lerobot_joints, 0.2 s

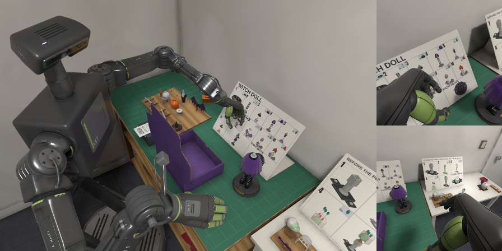R joints 42 46 -6 117 69 -94 47, 472 -234 348, 1 51 -86, 100 0 1, 96, tips 15 -12 123, 21 106 124, 4 106 125, -13 107 122, -28 104 102. L joints 84 53 -89 99 51 -60 93, 600 234 226, 19 -34 -92, -88 -47 -1, 21, tips 15 -21 124, 15 -70 125, 6 -44 74, -10 -41 66, -22 -39 60. Torso joints 458. Base. Camera 485 -584 954, -9 73 -68, 99 11 -1
{"right_j1.pos": 42.1, "right_j2.pos": 46.2, "right_j3.pos": -5.9, "right_j4.pos": 116.8, "right_j5.pos": 69.5, "right_j6.pos": -94.2, "right_j7.pos": 46.8, "right_grip.pos": 100, "right_thumb_x.pos": 14.9, "right_thumb_y.pos": -12.0, "right_thumb_z.pos": 123.1, "right_index_x.pos": 21.1, "right_index_y.pos": 105.7, "right_index_z.pos": 124.2, "right_middle_x.pos": 3.9, "right_middle_y.pos": 106.3, "right_middle_z.pos": 125.3, "right_ring_x.pos": -12.5, "right_ring_y.pos": 106.7, "right_ring_z.pos": 121.6, "right_little_x.pos": -28.1, "right_little_y.pos": 104.4, "right_little_z.pos": 102.2, "left_j1.pos": 84.1, "left_j2.pos": 53.3, "left_j3.pos": -88.7, "left_j4.pos": 99.5, "left_j5.pos": 50.5, "left_j6.pos": -59.7, "left_j7.pos": 92.7, "left_grip.pos": 22, "left_thumb_x.pos": 15.2, "left_thumb_y.pos": -20.8, "left_thumb_z.pos": 124.5, "left_index_x.pos": 15.4, "left_index_y.pos": -70.5, "left_index_z.pos": 125.3, "left_middle_x.pos": 6.2, "left_middle_y.pos": -43.6, "left_middle_z.pos": 74.3, "left_ring_x.pos": -10.2, "left_ring_y.pos": -40.6, "left_ring_z.pos": 65.9, "left_little_x.pos": -21.6, "left_little_y.pos": -39.3, "left_little_z.pos": 60.2, "t1.pos": 458.1, "forward.pos": 0.0, "left.pos": 0.0, "turn_left.pos": 0.0}

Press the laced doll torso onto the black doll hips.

{"right_j1.pos": 42.2, "right_j2.pos": 46.2, "right_j3.pos": -6.0, "right_j4.pos": 116.7, "right_j5.pos": 69.5, "right_j6.pos": -94.3, "right_j7.pos": 46.9, "right_grip.pos": 100, "right_thumb_x.pos": 14.9, "right_thumb_y.pos": -12.0, "right_thumb_z.pos": 123.1, "right_index_x.pos": 21.1, "right_index_y.pos": 105.6, "right_index_z.pos": 124.3, "right_middle_x.pos": 3.9, "right_middle_y.pos": 106.3, "right_middle_z.pos": 125.3, "right_ring_x.pos": -12.6, "right_ring_y.pos": 106.7, "right_ring_z.pos": 121.6, "right_little_x.pos": -28.1, "right_little_y.pos": 104.4, "right_little_z.pos": 102.2, "left_j1.pos": 84.4, "left_j2.pos": 61.0, "left_j3.pos": -90.7, "left_j4.pos": 103.3, "left_j5.pos": 50.0, "left_j6.pos": -57.7, "left_j7.pos": 94.7, "left_grip.pos": 20, "left_thumb_x.pos": 15.3, "left_thumb_y.pos": -19.8, "left_thumb_z.pos": 124.5, "left_index_x.pos": 15.2, "left_index_y.pos": -68.8, "left_index_z.pos": 125.2, "left_middle_x.pos": 6.2, "left_middle_y.pos": -43.7, "left_middle_z.pos": 74.3, "left_ring_x.pos": -10.3, "left_ring_y.pos": -40.6, "left_ring_z.pos": 65.9, "left_little_x.pos": -21.4, "left_little_y.pos": -39.4, "left_little_z.pos": 60.1, "t1.pos": 457.4, "forward.pos": 0.0, "left.pos": 0.0, "turn_left.pos": 0.0}
